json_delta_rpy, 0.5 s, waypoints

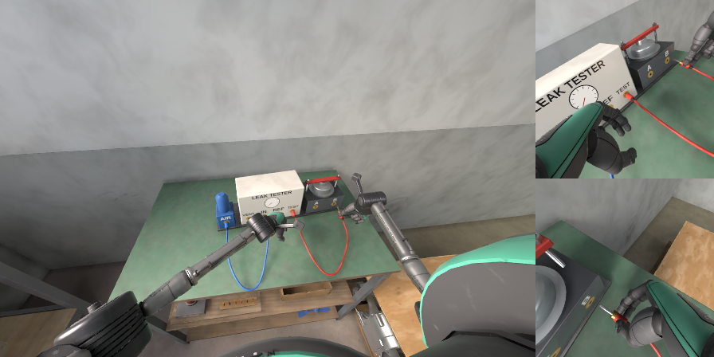R 464 -465 874, 37 40 -84, 8 -91 -40, 7, tips 16 37 123, 23 60 125, 7 59 124, -11 42 56, -22 42 51. L 432 -177 898, -10 -24 -97, -93 38 0, 27, tips 15 -26 124, 23 -68 126, 6 -68 125, -10 -40 66, -22 -39 59. Base. Camera 83 -22 1501, 73 -20 -65, -26 -96 0

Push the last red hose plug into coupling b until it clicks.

{"right": {"position": {"x": -3.7, "y": 1.7, "z": -5.8}, "rotation": {"roll": -5.4, "pitch": 3.0, "yaw": 0.9}, "grip": 0.00, "thumb": {"thumb_x": 0.6, "thumb_y": 11.9, "thumb_z": -4.2}, "index": {"index_x": -0.8, "index_y": -5.4, "index_z": -1.2}, "middle": {"middle_x": -0.5, "middle_y": -5.9, "middle_z": -2.7}, "ring": {"ring_x": -0.2, "ring_y": 0.2, "ring_z": -0.3}, "little": {"little_x": 0.4, "little_y": 0.0, "little_z": 0.0}}, "left": {"position": {"x": 0.0, "y": -0.1, "z": 0.0}, "grip": 0.29, "thumb": {"thumb_x": 0.2, "thumb_y": -0.1, "thumb_z": 0.0}, "index": {"index_x": 0.0, "index_y": 0.2, "index_z": 0.0}, "ring": {"ring_x": 0.0, "ring_y": -0.1, "ring_z": 0.1}, "little": {"little_x": 0.1, "little_y": -0.1, "little_z": 0.1}}, "base": {"forward": 0.0, "left": -0.1, "turn_left": 0.0}}
